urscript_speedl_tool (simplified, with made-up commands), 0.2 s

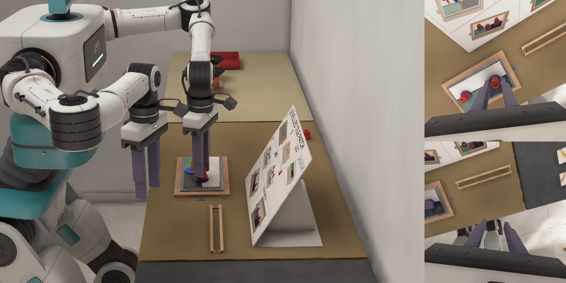R -153 711 1433, 0 100 0, -41 0 -91, 51. L -36 773 1659, 0 100 0, -35 0 -94, 31. Base. Camera 822, 0 39 92, 100 1 0

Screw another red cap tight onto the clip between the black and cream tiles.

right: speedl(in_tool([0.000, 0.000, 0.000, 0.00, 0.00, 0.00]), a=5)
right: rq_move(154)
left: speedl(in_tool([0.001, -0.002, 0.000, -0.01, 0.00, -1.94]), a=5)
left: rq_move(194)
set_base([0.000, 0.000, 0.00])
